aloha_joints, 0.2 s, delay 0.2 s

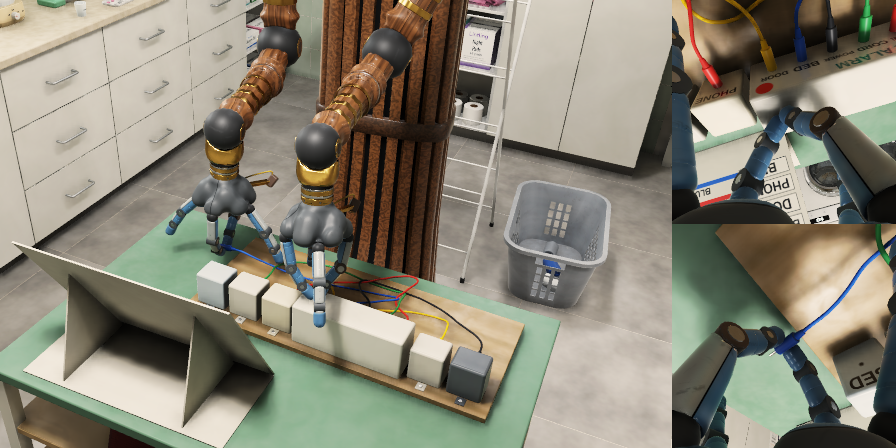R joints 13 -3 -18 95 -3 -91 6, 513 -209 912, 1 -4 -100, 100 -2 1, 7, tips 0 -13 178, 128 0 171, -2 14 178, -128 0 170. L joints -67 27 68 80 -30 -79 -68, 671 49 974, 20 8 -98, -35 94 0, 0, tips 0 6 179, 129 0 171, 0 -8 179, -117 0 176. Torso joints 695. Camera 1743 361 1854, -81 -21 -55, -28 96 5
[-1.169, 0.476, 1.184, 1.392, -0.523, -1.382, -1.182, 0.00, 0.000, 0.006, 0.179, 0.129, 0.000, 0.171, 0.000, -0.008, 0.179, -0.117, 0.000, 0.176, 0.224, -0.056, -0.306, 1.654, -0.055, -1.591, 0.101, 0.04, 0.000, -0.013, 0.178, 0.128, 0.000, 0.171, -0.002, 0.014, 0.178, -0.128, 0.000, 0.170, 0.695]

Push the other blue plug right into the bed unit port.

[-1.158, 0.475, 1.186, 1.364, -0.518, -1.360, -1.181, 0.00, 0.000, 0.000, 0.176, 0.130, 0.000, 0.171, 0.000, 0.002, 0.174, -0.117, 0.000, 0.176, 0.185, -0.037, -0.322, 1.736, -0.090, -1.680, -0.177, 0.00, 0.000, 0.010, 0.164, 0.118, 0.000, 0.176, 0.000, -0.017, 0.156, -0.115, 0.000, 0.177, 0.694]
